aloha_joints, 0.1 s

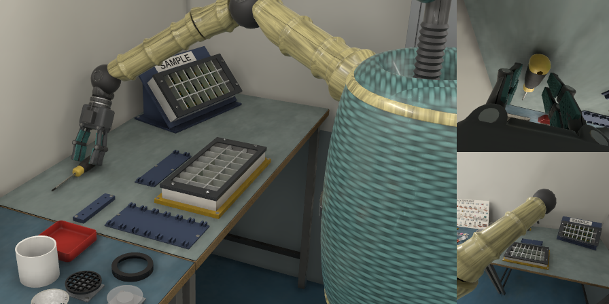R joints 115 43 26 69 -14 -55 -95, 881 -462 37, 11 49 -86, -98 22 0, 50. Torso joints 593. Base. Camera 185 1008 790, 17 -89 -42, -98 -20 2
[2.003, 0.758, 0.451, 1.196, -0.250, -0.962, -1.660, 0.44, 0.593, 0.000, 0.000, 0.000]

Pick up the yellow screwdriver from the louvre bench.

[1.988, 0.755, 0.456, 1.196, -0.247, -0.949, -1.666, 0.44, 0.593, 0.000, 0.000, 0.000]
